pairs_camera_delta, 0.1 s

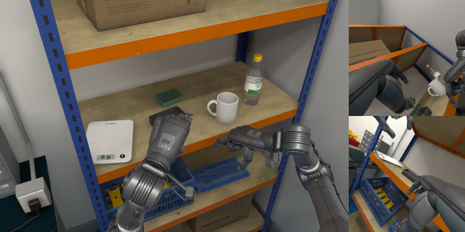R 182 138 1013, -31 62 72, -72 -65 25, 59, tips 18 3 149, 18 108 150, 8 52 88, -12 48 78, -26 47 71. L 30 40 850, 22 -9 97, -29 94 15, 25, tips 18 -26 148, 18 -86 149, 7 -52 89, -12 -48 79, -25 -46 71. Camera 1682, -2 -79 -62

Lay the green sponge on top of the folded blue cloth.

R: position x=+0 y=-9 z=-7 rotation rx=+0.0 ry=+0.1 rz=+0.0 grip=-1 thumb thumb_x=+0 thumb_y=+0 thumb_z=+0 index index_x=+0 index_y=+0 index_z=+0 middle middle_x=+0 middle_y=+0 middle_z=+0 ring ring_x=+0 ring_y=+0 ring_z=+0 little little_x=+0 little_y=+0 little_z=+0 | L: position x=+0 y=-9 z=-7 grip=-1 thumb thumb_x=+0 thumb_y=+0 thumb_z=+0 index index_x=-1 index_y=+0 index_z=+0 middle middle_x=+0 middle_y=+0 middle_z=+0 ring ring_x=+0 ring_y=+0 ring_z=+0 little little_x=+0 little_y=+0 little_z=+0
